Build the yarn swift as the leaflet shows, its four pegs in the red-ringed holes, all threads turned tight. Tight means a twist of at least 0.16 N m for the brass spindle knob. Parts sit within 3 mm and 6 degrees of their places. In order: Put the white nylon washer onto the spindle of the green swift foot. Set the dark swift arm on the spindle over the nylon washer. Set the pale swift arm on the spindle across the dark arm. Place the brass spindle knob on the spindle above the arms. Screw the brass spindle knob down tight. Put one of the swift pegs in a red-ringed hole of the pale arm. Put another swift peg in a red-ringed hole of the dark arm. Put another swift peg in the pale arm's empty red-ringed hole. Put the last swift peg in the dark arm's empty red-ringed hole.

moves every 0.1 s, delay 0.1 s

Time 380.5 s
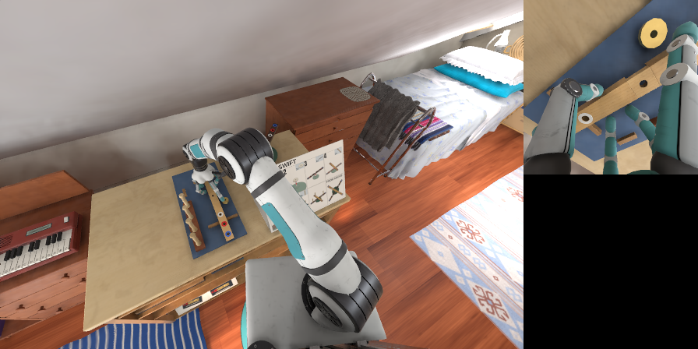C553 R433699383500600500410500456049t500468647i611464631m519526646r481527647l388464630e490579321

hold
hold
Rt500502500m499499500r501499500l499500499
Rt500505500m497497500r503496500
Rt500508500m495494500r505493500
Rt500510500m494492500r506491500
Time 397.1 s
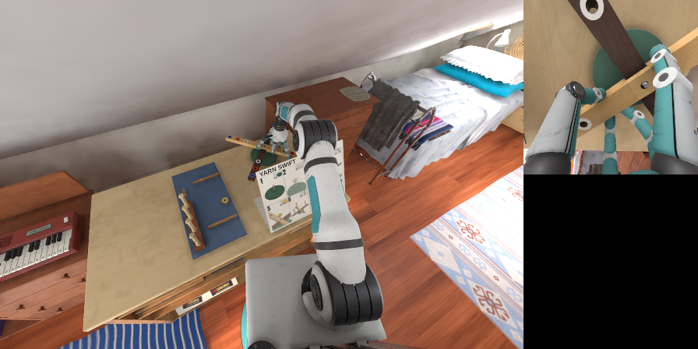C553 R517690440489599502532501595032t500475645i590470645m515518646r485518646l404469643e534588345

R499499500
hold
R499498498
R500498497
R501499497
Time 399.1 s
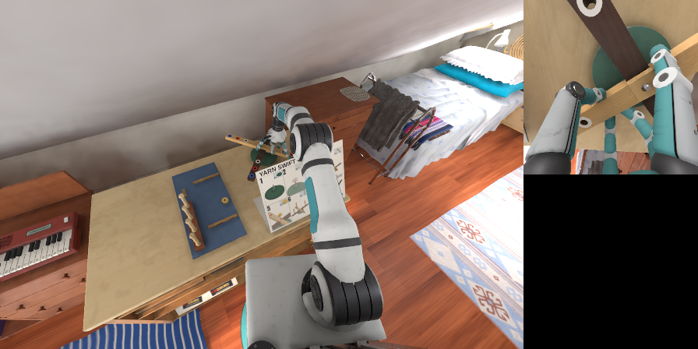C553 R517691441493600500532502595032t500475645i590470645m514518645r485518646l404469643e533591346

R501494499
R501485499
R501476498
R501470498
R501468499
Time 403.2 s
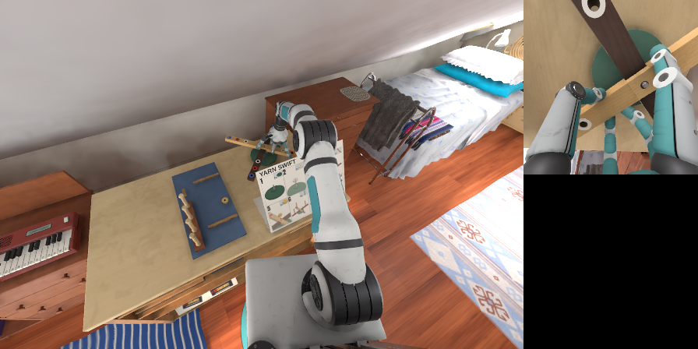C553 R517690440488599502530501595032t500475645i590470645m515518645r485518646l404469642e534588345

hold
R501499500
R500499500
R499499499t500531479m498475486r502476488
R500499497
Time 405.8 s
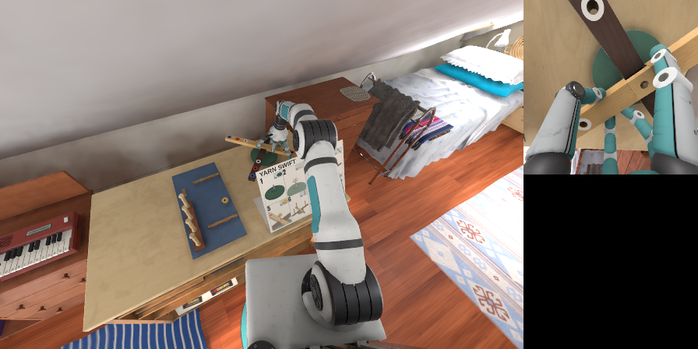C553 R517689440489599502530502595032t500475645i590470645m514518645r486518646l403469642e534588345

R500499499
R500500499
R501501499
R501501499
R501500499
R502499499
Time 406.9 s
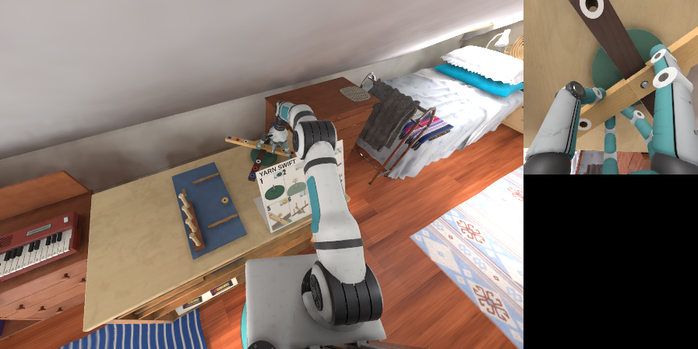C553 R517690441489599502530502595032t500475645i590470645m514518645r486518646l403469642e534589345

R500499498
R501499497
R502499498
R502499499500500500500
R501500499500500498500
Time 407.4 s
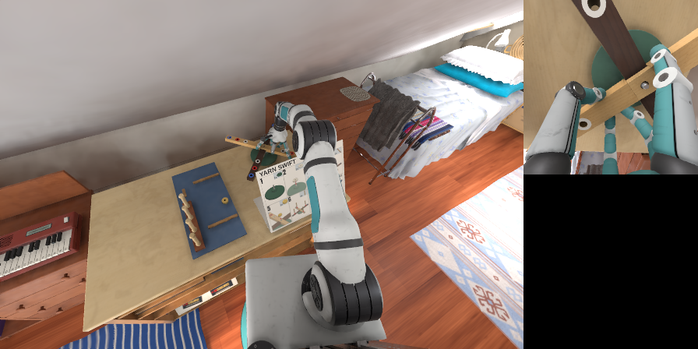C553 R517690440489599502530502595032t500475645i590470645m514518645r486518646l403469642e534589345

R501501499499500497500
R501503499499500497500
R501505499499500498500
R501504499
R501502499
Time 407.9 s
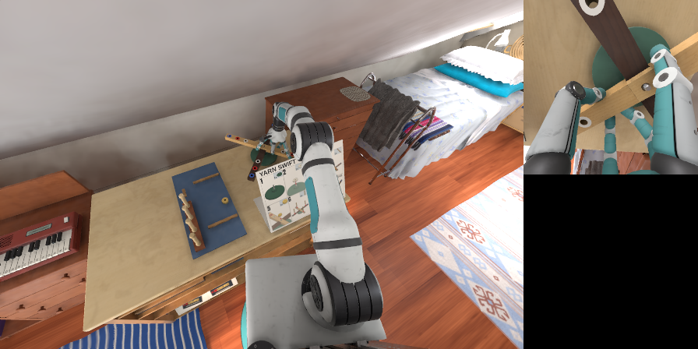C553 R517692441493600501530502595031t500475645i590470645m514518645r485518646l403469642e533591346

R501501499500500499500
hold
hold
R502497499501500502500
R502493499502500505500
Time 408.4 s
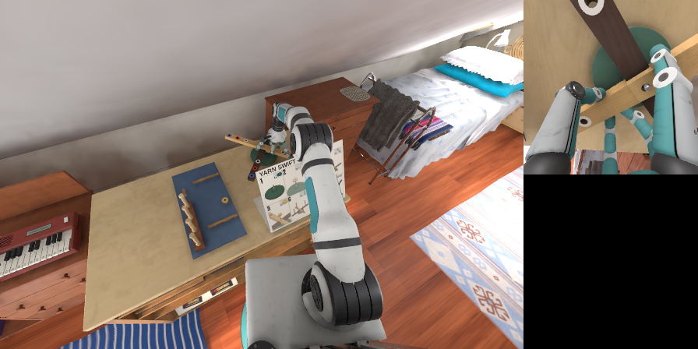C553 R517691441492600501530501595031t500475645i590470645m514518645r485518646l403469642e533591346

R502491498
R501491498
hold
hold
R501498499
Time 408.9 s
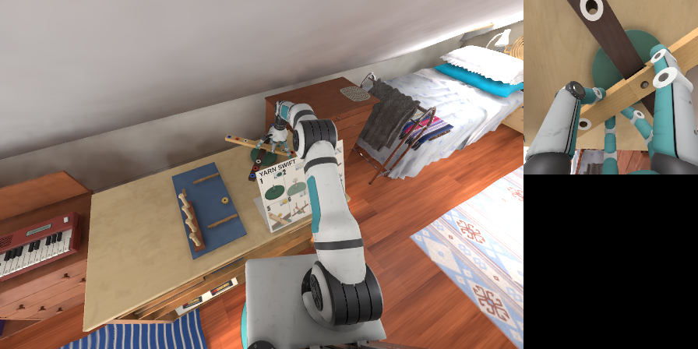C553 R517689440489599502530501595032t500475645i590470645m514518645r486518646l403469642e534588345

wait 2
R501499500
R501500500
R501500499
R502500499t500532480m497476487r503476487
hold
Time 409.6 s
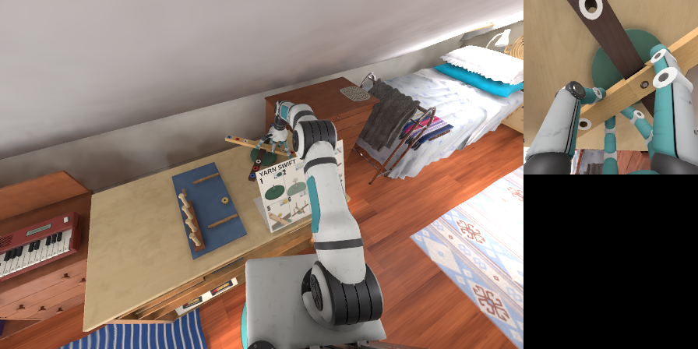C553 R517689441489599502530501595032t500475645i590470645m514518645r486518646l403469642e534588345

R501499500
R500499500
hold
R499499499
R499499498
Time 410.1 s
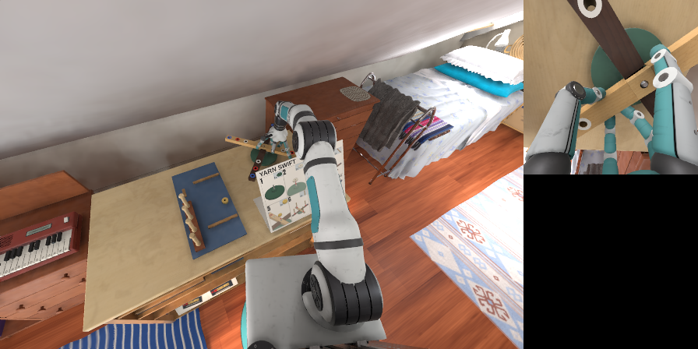C553 R517690441489599502530501595032t500474646i590470645m514518645r486518645l403468642e534589345

R500499497
R501498497
R502498497
hold
R503499499
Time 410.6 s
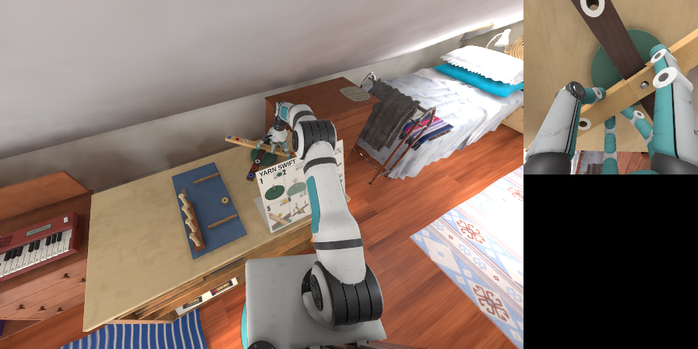C553 R517690440489599502530501595032t500475646i590470645m514518645r486518645l403468642e534588345

R503499500500499500500
R502499500
R500499500
R499500499499500499500
R500501499499500497500
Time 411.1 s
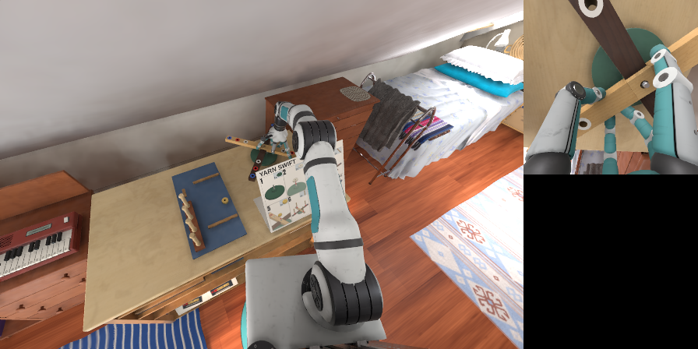C553 R517690441490599502530501595031t500474646i590470645m514518645r486518645l402468642e534590345

R500503499499500497500
R500505499499500498500
hold
hold
hold
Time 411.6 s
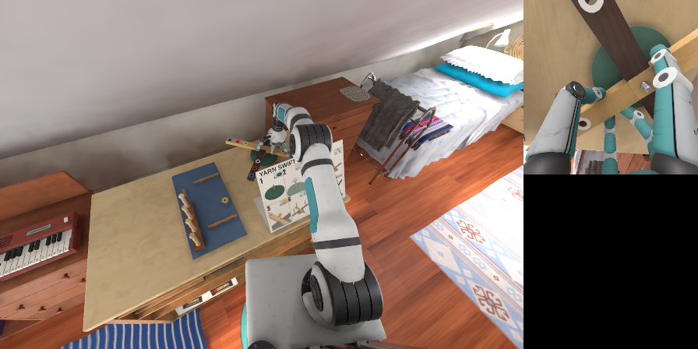C553 R517692441494600500530502595031t500474646i590470645m514518645r486517645l402468642e533592346

hold
R501499498500501499500t500518491m496489495r504490495
R501499498500502500500t500499500m500499500r500499500l499500500
Rm501500500r499500500
Rm501500500r499500500
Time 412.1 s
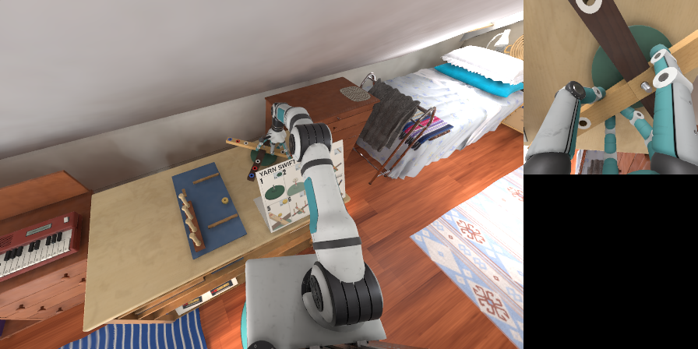C553 R517692441494600500532502595034t500472647i590470645m514519646r485519646l402468642e532592346

Rt500500499m501500499l501500501
Rm501500499r499500499
Rt500498499m503502499r498502499
Rm503502500r497502500l499500500
R501493499t500498500m503502500r497502500
R501482499i504499498m502502501r498502501l497499498
R495473491i513496492m501503501r499503501l491497493
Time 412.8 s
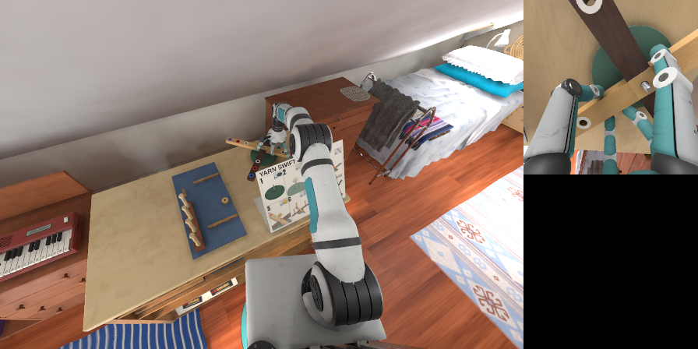C553 R517691440494600500532502595041t500469646i590470645m517522645r482521645l403468642e533590345

R482469476500500499500t500500501i516495489r499503501l492498494
R470473462i516495489m501502501r500503501l489497491
R462485453500499499500t500500501i511497492m501502501
R460496449i507498494
R459499448499499499500i504499496
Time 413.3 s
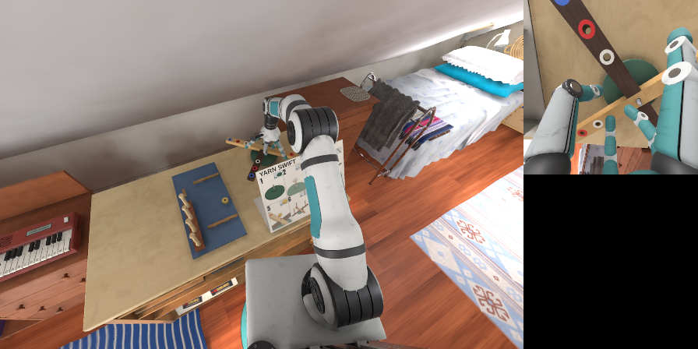C553 R503679424495600501531501595046t500469647i609464632m519525646r482525647l394466636e525569333

R459499448499499499500
R459499448500499499500
R459499448500499499500
R459498447499499499500
R459499448499499499500
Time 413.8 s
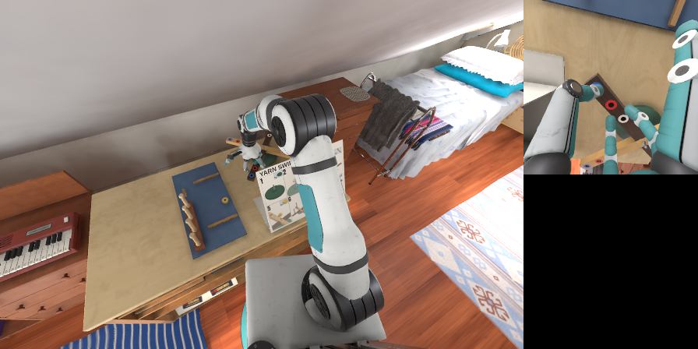C553 R480679396498600501529500596046t500469647i612464629m519525646r482525647l393465635e516557318

R459499448499499499500
R460500450
R464503454
R472508463500500500500
R483513477
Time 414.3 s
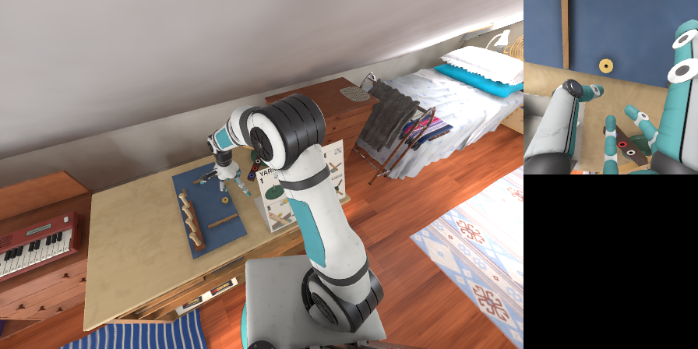C553 R459681370500600500528500596046t500469647i612463629m519525646r482525647l393465635e507553308

R493513489499500500500
R499507496
R500501499
hold
hold
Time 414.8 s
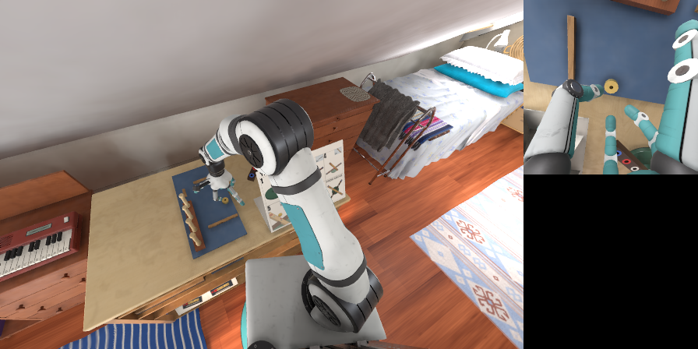C553 R455685366500600500528500596046t500469647i612463629m519525646r482525647l393465635e505554308

R501507499
R500517499
R500524499
R500526499
R501523499
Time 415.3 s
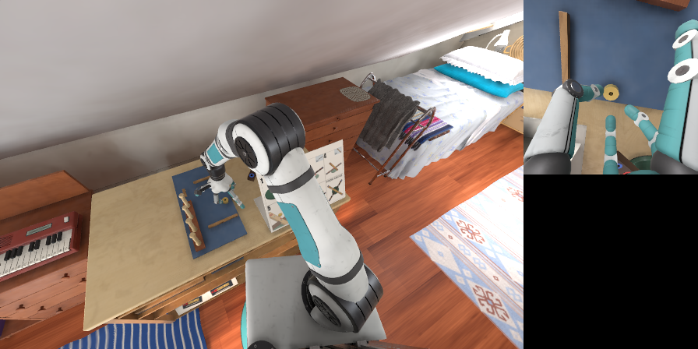C553 R455695366500600500528500596046t500469647i612463629m519525646r482525647l393465635e502559312

R501519499
R501515499
R501511499
hold
R501500499
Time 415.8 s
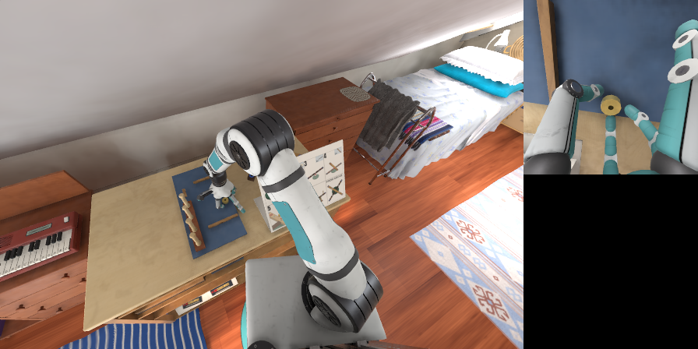C553 R455702366500600500528500596046t500469647i612463629m519525646r482525647l393465635e499563315

hold
hold
Rt500503500m499499500r501498500l494498494
Rt500506500m497496500r503496500
Rt500509500m495493500r505493500
Rt500506500m493491500r506491500
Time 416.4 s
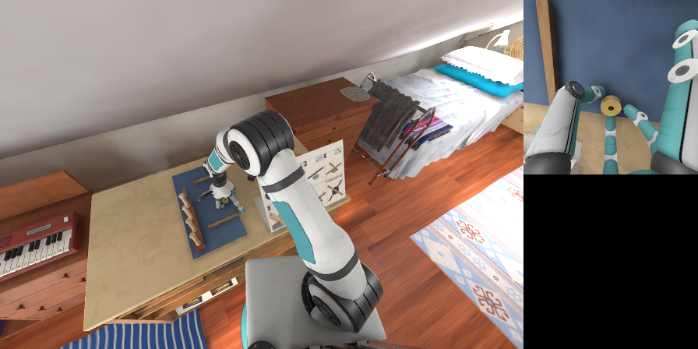C553 R455702366500600500528500596037t500474647i612463629m517522647r484522647l392465633e499563315

Rt500506500m497496500r503495500
Rt500505500m497496500r501499500
Rt500506497i500500501m498497498r503496497l496499496
Rt500513492i497501503m493491494r508490493l498499498
R501497500t500517489i494502505m491488491r510486491l502500501
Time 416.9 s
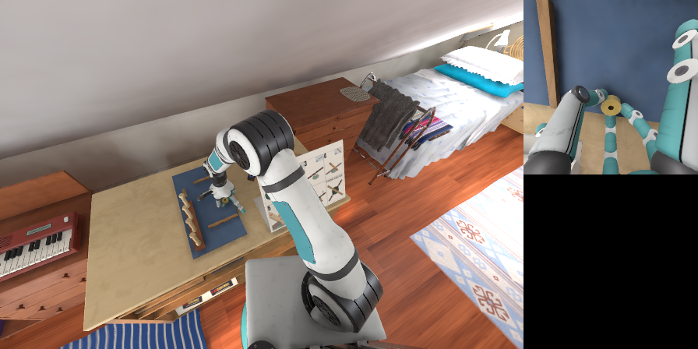C553 R455702366500600500528500596027t500479647i612464630m513517647r487518647l392465633e499563315

R501487500t500514492i494502505m492490493r508488493l505501504
R502474501500499500500i494502505l505502504
R506460507501495500500i494502505l503501502
R511454515500488500500t500514492i494502505m492490494r509487492l502501501
R517464526500476500500t500517491i494502504m491488493r510485491
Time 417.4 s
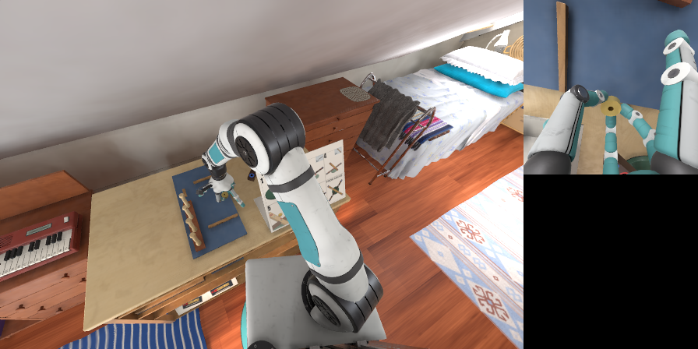C553 R457687369500600500520500598026t500480646i603467637m512517646r487518646l402468641e505556311

R522481535500466500500t500518489i494502504m490487491r511484490
R523492536500462500500t500519489i493502504m489486491r511483490l497499498
R521495533500461500500i493502504
R519495530500460500500i494502503r511483489
R518495528501460499500i495502503
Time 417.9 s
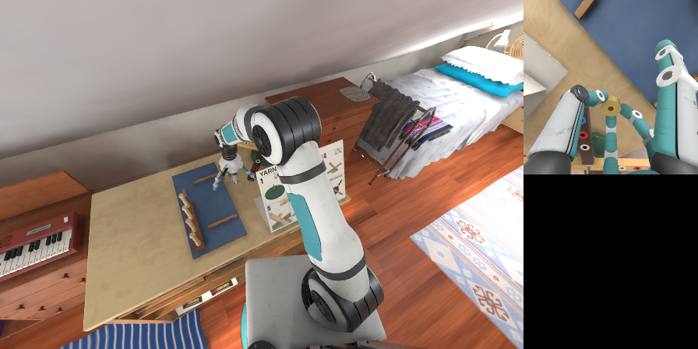C553 R468682387499600499453500588025t500480646i593469643m512517646r488518646l403469642e511558317

R518496527501461499500i496502502
R517496526501461500500
R517496525500460500500
R516495524500460500500
R516496524501461500500
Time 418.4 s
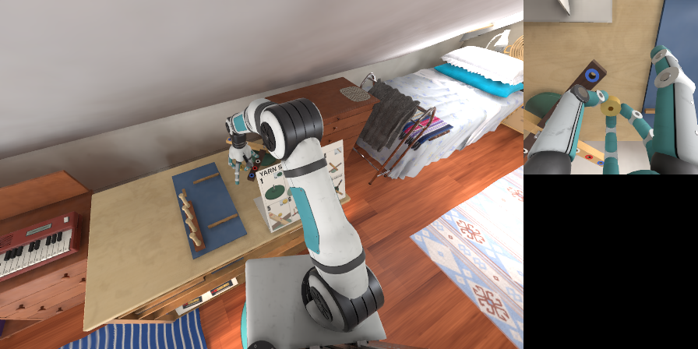C553 R477680402500600500405500532025t500480646i590471645m512516646r488518646l403468642e514563324

R516496524501461500500
R517496525500461500500
R516496525500460500500m489487491r510482489
R517496525501460500500
R517495526501461500500
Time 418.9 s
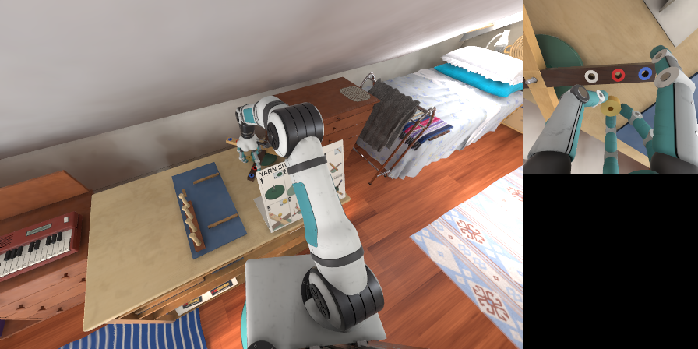C553 R485679416500600500408500460025t500480646i590471645m512517646r487517646l403468642e518569331

R518495526501461500500
R518496527501460500500
R519495530500460500500
R520495532500461500500
R521495532501464500500
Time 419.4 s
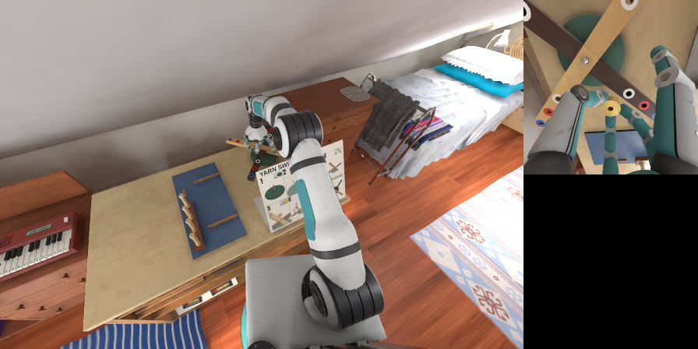C553 R495677432500600499460499409025t500480646i590471645m511517646r487517646l403468642e521581339

R521495531501468500500
R518495527501475500500
R514497520501483500500
R507497510501492500500
R503498502500498500500
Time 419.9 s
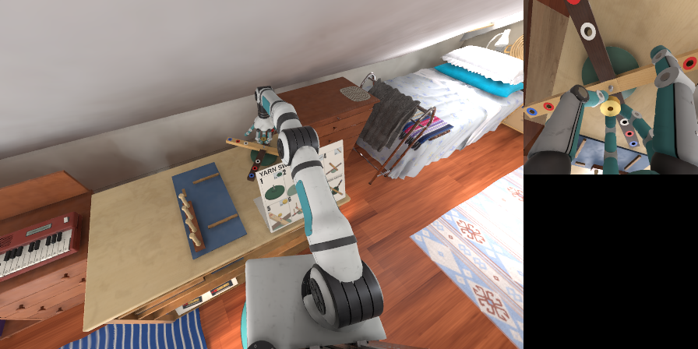C553 R502675444500600500499500400025t500480646i590471645m511517646r487517646l403468642e524596346

hold
hold
R501504499
R502510499
R502514498
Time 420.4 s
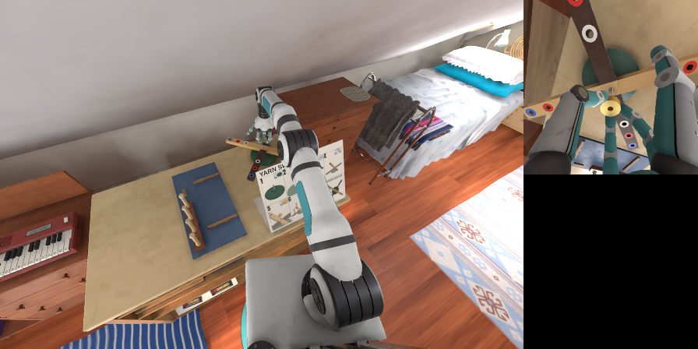C553 R503678445500600500499500400025t500480646i590471645m511517646r487517646l403468642e525598346

R502513498
R501510499m491487492
R501506499
R501504498
R501503498
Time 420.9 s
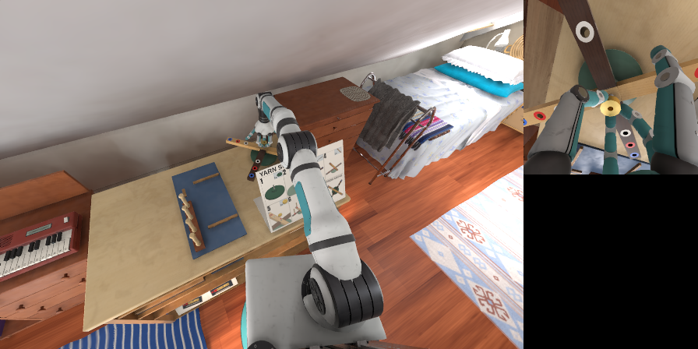C553 R503683445500600500499500400025t500480646i590471645m512517646r487517646l403468642e525600347

R501502499
R501502499
R501503499
R501504499
R501503499
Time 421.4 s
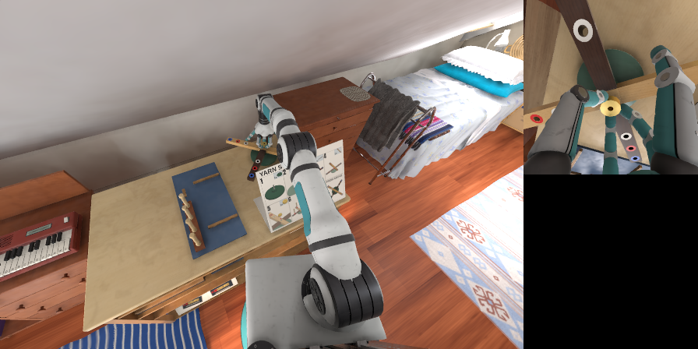C553 R503685445500600500499500400025t500480646i590471645m512517646r487517646l402468642e524601347

R501502498
hold
hold
R501500499500505500500
R501500499500513500500
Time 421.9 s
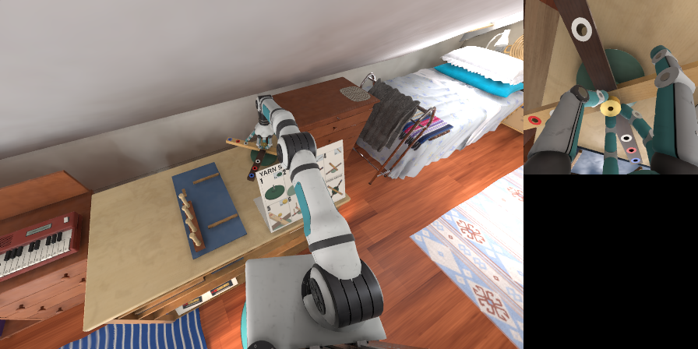C553 R503686445500600500496500400025t500480646i590471645m512517646r487517646l402468642e524601347

R501500499500524500500
R501500499500534500500
R501500499501543500500
R501500499501549500500
R501500499500552500500
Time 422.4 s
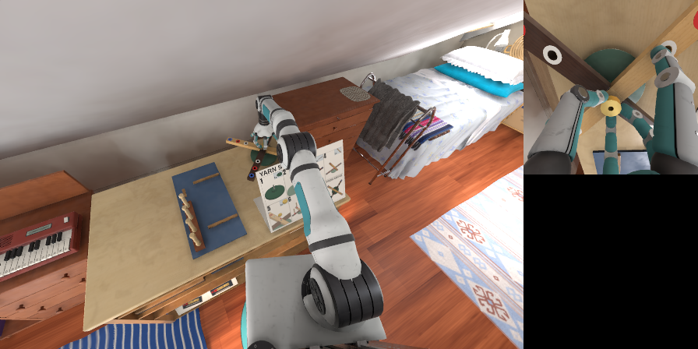C553 R503686445500600500435500424025t500480646i590471645m513516646r488518646l402468642e524601347

R500500499500552500500
R500500499500552500500t499519489m488488492r509481489
R501499499500552500500
R501500499500552500500
R501500499500553500500
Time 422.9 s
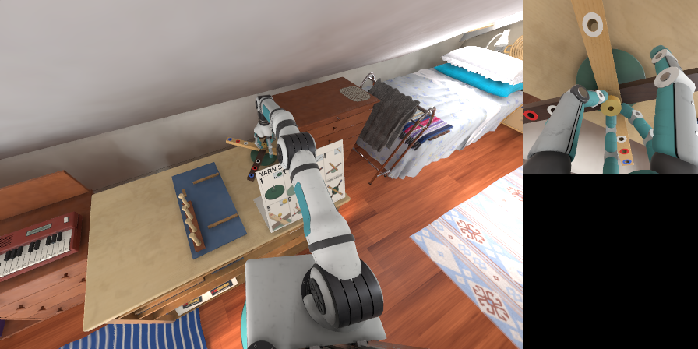C553 R502686445500600500401500511025t500480646i590471645m513516646r488517646l402468642e524601347

R501500499500553501500
R501500499500552501500
R501500499500552500500
R501500499500552500500
R501500499500552500500
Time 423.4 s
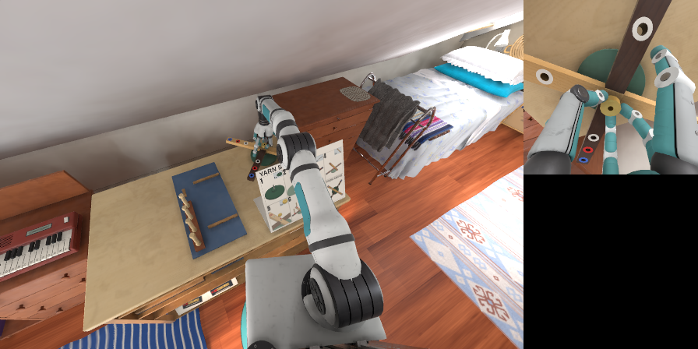C553 R502686445500600500453500588025t500480646i590471645m512516646r487517646l402468642e524601347

R501500499500552500500
R501500499500552500500
R501500499500553500500
R501500499500553500500
R501500499501552500500
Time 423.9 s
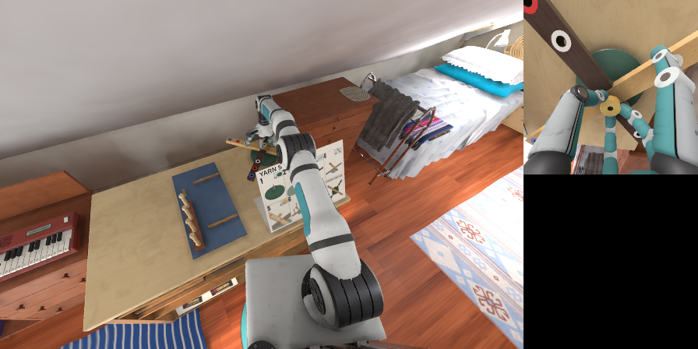C553 R502686445500600500548500588025t500480646i590471645m512516646r487517646l402468642e524602347

R501500499501552500500
R501500499500552501500
R501500499500552501500
R501500499500552500500
R501499498500552500500
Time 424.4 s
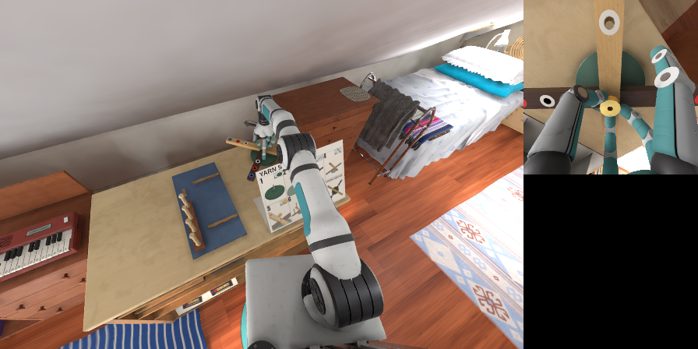C553 R502686445500600500600500510025t500480646i590471645m511516646r487517646l402468642e524602347

R501500498500552500500
R501500499500552500500
R500500499500552500500
R500500499501552500500
R500500499501548500500
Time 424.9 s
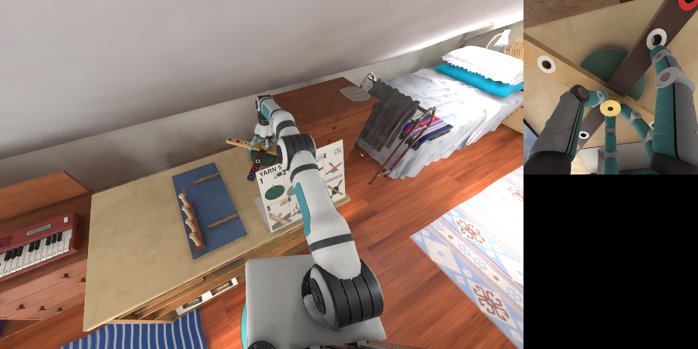C553 R502686445500600500564500423025t500480646i590471645m511516646r487517646l402468642e524602347

R500500499500530500500
R500500499500511500500
hold
hold
R500500499500498501500t499515492m492491494r508486492
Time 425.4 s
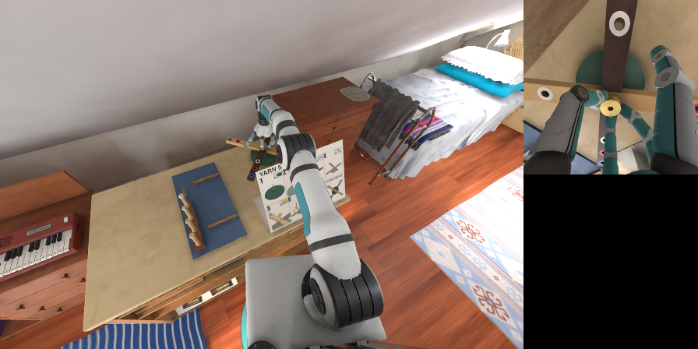C553 R502686445500600500541500409025t500480646i590471645m512516646r487517646l402468642e524602347

R500500499500497501500t500505498m497497498r503495498l499500500
R500500499500496500500t500499500m501500500r499500500
R500500499501494500500
R501500499501485500500t500499500m500500499r499500500
R501499499500474500500r500501500l501500501
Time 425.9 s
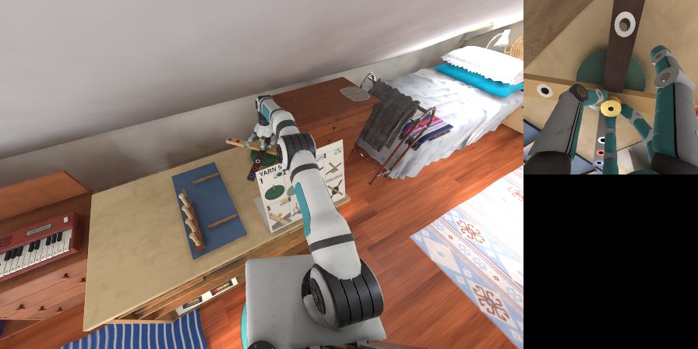C553 R502686445500600500552500414030t500478647i590471645m513519647r485518647l402468641e524601347

R501499499500462500500t500497499i502499499m502502499r499503499l500500501
R501499499500452500500t500496500m504502500
R501498499500448500500t500497500r498502500l499500500
R501498498500447500500i509497495l493498495
R501498498500447501500t500499500i513496492r499501500l491497493
